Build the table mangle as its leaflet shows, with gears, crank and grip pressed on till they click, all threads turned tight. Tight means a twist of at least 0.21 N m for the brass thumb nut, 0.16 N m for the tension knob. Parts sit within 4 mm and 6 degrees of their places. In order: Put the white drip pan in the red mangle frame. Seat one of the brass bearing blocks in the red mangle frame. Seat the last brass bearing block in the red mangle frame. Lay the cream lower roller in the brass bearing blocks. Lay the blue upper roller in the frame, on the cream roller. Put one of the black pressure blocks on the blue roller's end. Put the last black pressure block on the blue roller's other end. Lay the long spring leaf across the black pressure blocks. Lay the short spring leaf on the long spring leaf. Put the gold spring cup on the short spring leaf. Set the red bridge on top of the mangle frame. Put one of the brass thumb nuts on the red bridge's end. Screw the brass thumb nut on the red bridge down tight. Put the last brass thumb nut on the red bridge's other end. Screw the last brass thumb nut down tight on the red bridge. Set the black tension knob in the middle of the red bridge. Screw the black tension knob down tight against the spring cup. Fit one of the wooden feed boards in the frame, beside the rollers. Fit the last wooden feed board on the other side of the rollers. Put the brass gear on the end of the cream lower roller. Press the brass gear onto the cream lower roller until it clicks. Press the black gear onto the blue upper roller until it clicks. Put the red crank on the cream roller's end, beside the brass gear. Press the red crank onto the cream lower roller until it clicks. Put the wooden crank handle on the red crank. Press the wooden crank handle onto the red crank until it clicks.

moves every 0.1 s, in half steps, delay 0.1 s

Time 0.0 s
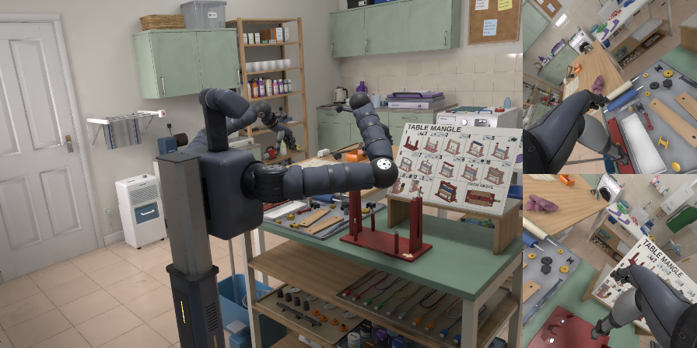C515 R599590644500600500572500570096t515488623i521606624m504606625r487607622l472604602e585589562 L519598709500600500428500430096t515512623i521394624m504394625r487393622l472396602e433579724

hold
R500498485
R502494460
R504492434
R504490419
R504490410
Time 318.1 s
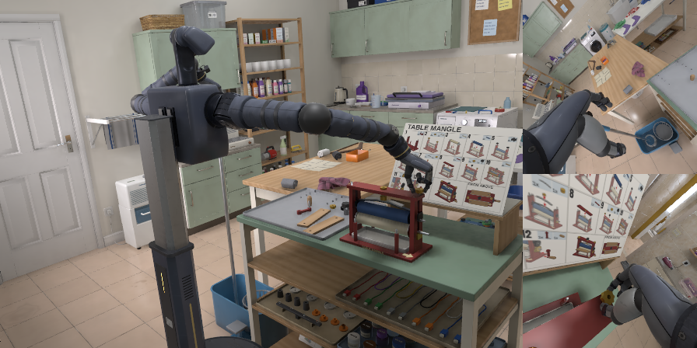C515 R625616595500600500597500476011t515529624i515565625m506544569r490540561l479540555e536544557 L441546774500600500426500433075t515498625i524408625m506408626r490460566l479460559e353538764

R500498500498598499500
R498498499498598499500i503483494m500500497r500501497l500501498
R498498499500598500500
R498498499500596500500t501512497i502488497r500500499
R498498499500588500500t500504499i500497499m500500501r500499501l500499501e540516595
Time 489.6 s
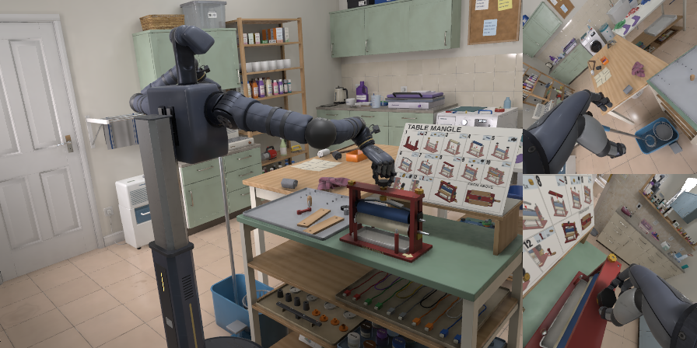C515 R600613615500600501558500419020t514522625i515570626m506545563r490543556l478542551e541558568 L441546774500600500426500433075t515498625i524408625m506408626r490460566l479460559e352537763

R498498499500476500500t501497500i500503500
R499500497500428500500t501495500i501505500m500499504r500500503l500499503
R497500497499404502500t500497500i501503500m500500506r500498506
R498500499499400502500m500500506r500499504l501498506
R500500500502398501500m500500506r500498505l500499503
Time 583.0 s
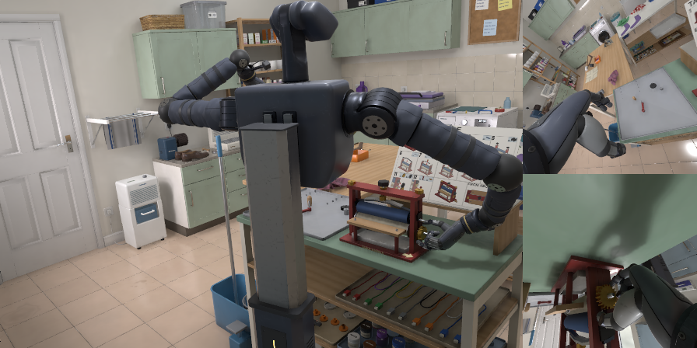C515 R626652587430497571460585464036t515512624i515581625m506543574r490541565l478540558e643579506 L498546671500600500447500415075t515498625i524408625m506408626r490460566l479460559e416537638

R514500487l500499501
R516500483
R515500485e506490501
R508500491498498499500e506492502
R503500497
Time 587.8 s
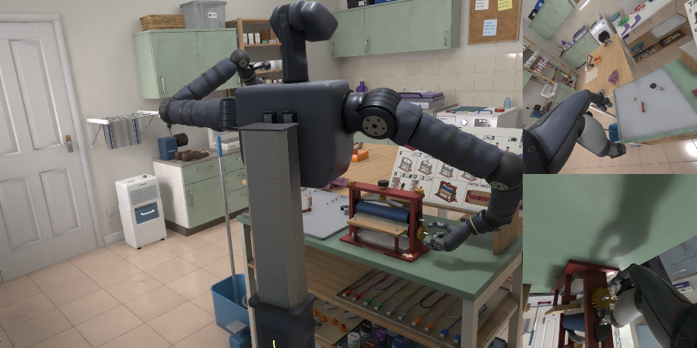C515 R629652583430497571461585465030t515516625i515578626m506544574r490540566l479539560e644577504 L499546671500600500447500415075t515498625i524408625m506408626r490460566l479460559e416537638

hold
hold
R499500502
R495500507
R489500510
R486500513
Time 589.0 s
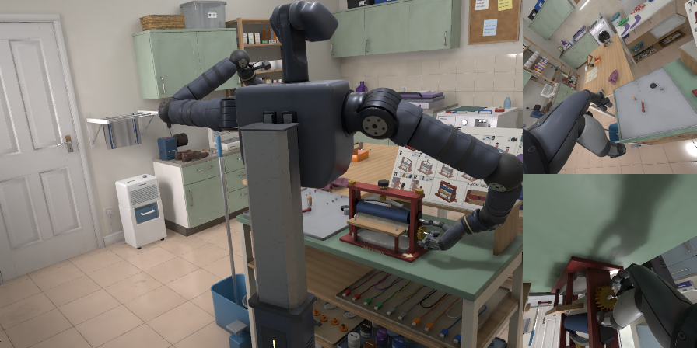C515 R626652586430497571461585465035t515513625i515581626m506544574r490540566l479539560e644578506 L498546671500600500447500415075t515498625i524408625m506408626r490460566l479460559e416537638

Rt501514498i501488498m500500499r500500499l500500499
Rt500502500i500498500m499500500r499500500l501500500
Rt500510498i501487498r500500499l500500499
Rt502529491i504469490m500500498r500500498l500501498
Rt505545480i507454478m501500497r500500497l500500497
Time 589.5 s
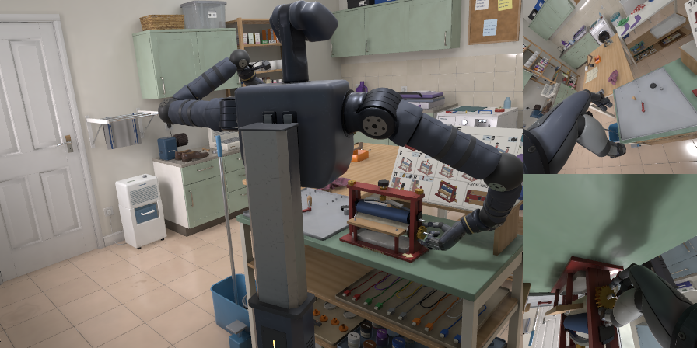C515 R626652586430497571461585465022t515521624i515573626m506544574r490540566l479539559e644579506 L498546671500600500447500415075t515498625i524408625m506408626r490460566l479460559e416537638

Rt506547478i508452475m501500497r500500497l501501497
Rt506545479i508453476m500500497r500500497
Rt505541483i507455480m500500497r500500497l501501498
Rt504535486i506458483m500500497r500500497l500500498
Rt504531489i506463486m500500497l500500498
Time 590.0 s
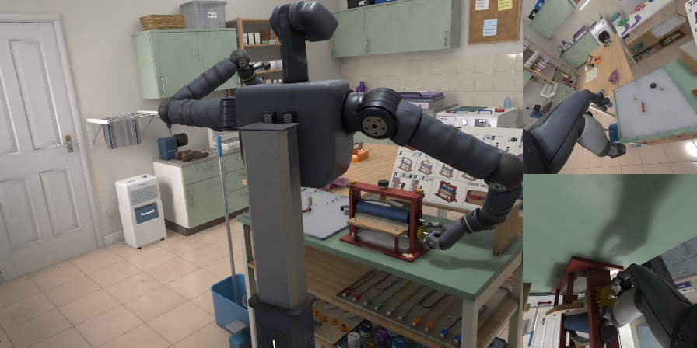C515 R626652587430498571461585464020t515524624i515574626m506544569r490540561l479540555e644578506 L498546671500600500447500415075t515498625i524408625m506408626r490460566l479460559e416537638

Rt503526492i504468490m500500497r500501497l500500498
R499500497499500502500t502521494i504473492m500500497l500501498
R503500493t502518495i504477494m500500497r500501498l500501498
R507500490501500503500t502516496i504479495m500501498r500501498
Rt501519496i503476494m500501498l500501499
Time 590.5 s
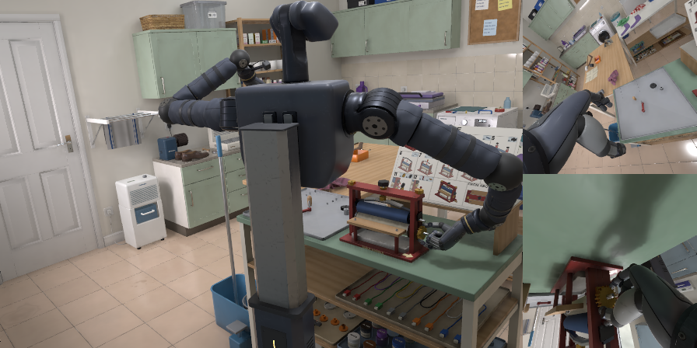C515 R626652586430497571461585464021t515522624i515574625m507544564r490541557l478541552e644578506 L498546671500600500447500415075t515498625i524408625m506408626r490460566l479460559e416537638

R506502492t502526493i504470491r499501499
Rt502530491i504468489r499502499
Rt502529491i504469490
Rt502526492i504472491
Rt501524494i504476493
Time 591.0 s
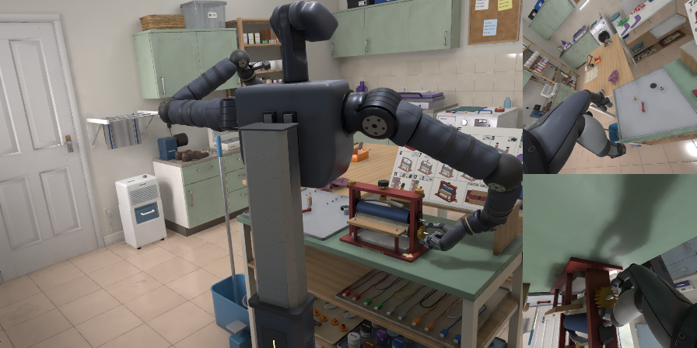C515 R627653586430497571460585465022t515522624i514571625m507545562r490543556l478542551e644579506 L498546672500600500447500415075t515498625i524408625m506408626r490460566l479460559e416537638

R501500498t501521495i504479494
hold
R501500498
hold
R500500500
hold
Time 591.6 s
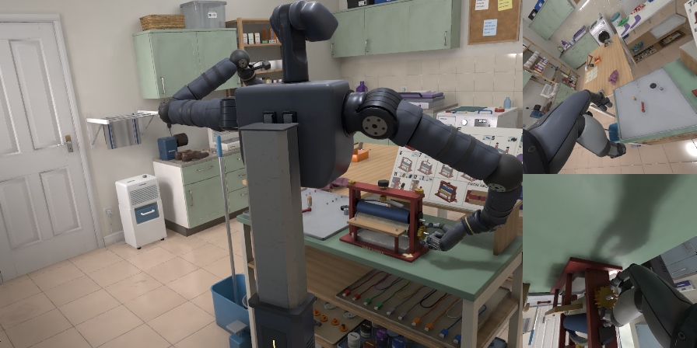C515 R626653586430497571460585465023t515520625i515572626m507545562r490543556l478542551e643579506 L498546671500600500447500415075t515498625i524408625m506408626r490460566l479460559e416537638

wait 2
Rt501521495i502480495
Rt501510498i501490498
Rt500499500i500501500
Rt500498500i500502500
Rt500497500i500503500
Rt500497500i500503500
Rt500492500i500508500m500499503r500498502l500499502
Rt500494500i500506500m500499506r500499504
Rm500500507r501497504l501498506
Rm500500506r500499506l501499503
Rm500500506r500499503
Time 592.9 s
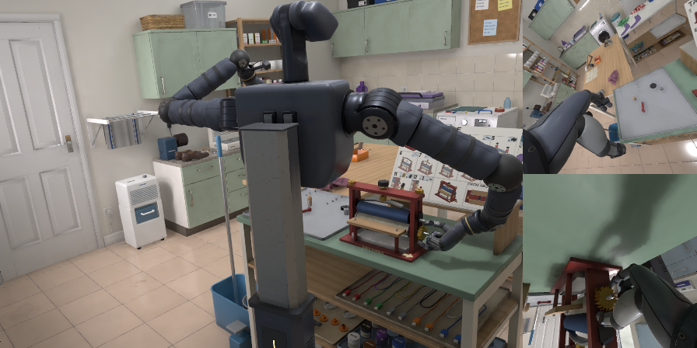C515 R626653586430497571460585465035t515512625i515581626m507544568r490541559l478541554e643579506 L498546671500600500447500415075t515498625i524408625m506408626r490460566l479460559e416537638

Rr500500502l501499503
Rt500501500r500500502
hold
Rr500500502l500500502
Rr500500502
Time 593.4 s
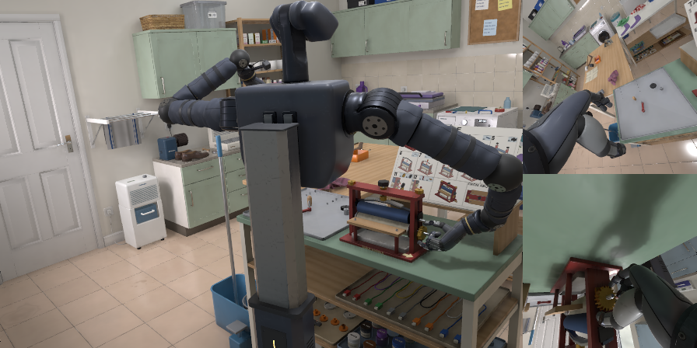C515 R626653586430497571460585465035t515512625i515581626m507544574r490540564l479539559e643579506 L498546671500600500447500415075t515498625i524408625m506408626r490460566l479460559e416537638

R512498488
R528498471
R534494460498498495500
R526488461496496489500
R513474469493494482500
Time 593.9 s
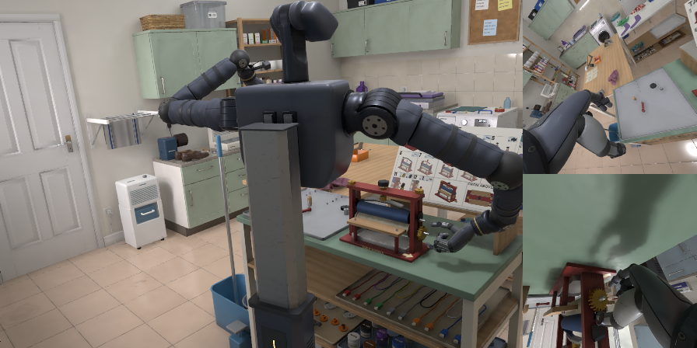C515 R632652580429499571463585463035t515512625i515581626m507544574r490540566l479539560e644577504 L499546671500600500447500415075t515498625i524408625m506408626r490460566l479460559e416537638

R502456475491492475500
R504438485491488470500
R512430492491486470500
R522428501490484472500
R528430506490484472500
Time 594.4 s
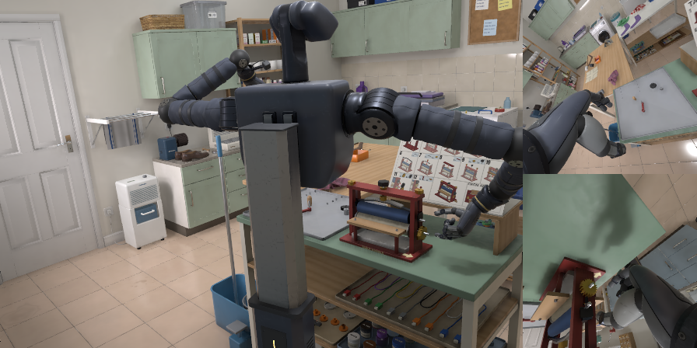C515 R634638575425523563488588454035t515512625i515581626m507544574r490540566l479539560e648561494 L498546671500600500447500415075t515498625i524408625m506408626r490460566l479460559e416537638

R532430512490484472500
R532430512490482474500
R533432514491482475500
R533434514492482473500
R531438513492482473500
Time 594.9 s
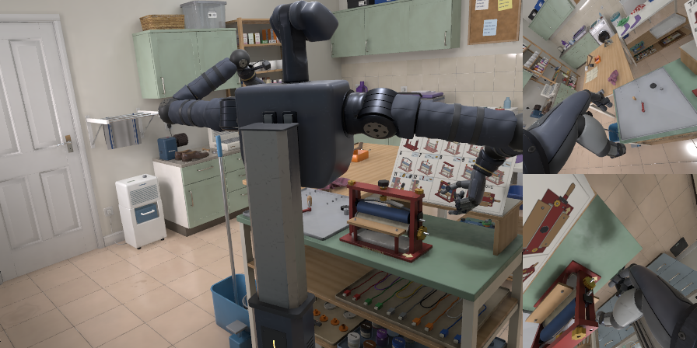C515 R643621577426547548519583447035t515512625i515581626m507544574r490540566l479539560e649552494 L498546671500600500447500415075t515498625i524408625m506408626r490460566l479460559e416537638

R530440511492484473500
R525442507492486473500
R521446502493490475500
R513462499496494485500
R505484498
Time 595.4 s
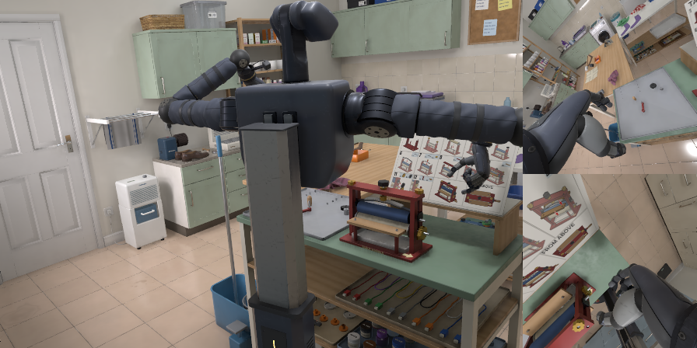C515 R650606578435567535545571446035t515512625i515581626m507544574r490540566l479539560e651550497 L498546671500600500447500415075t515498625i524408625m506408626r490460566l479460559e416537638

R500498500500498500500
hold
hold
hold
hold
B500500506
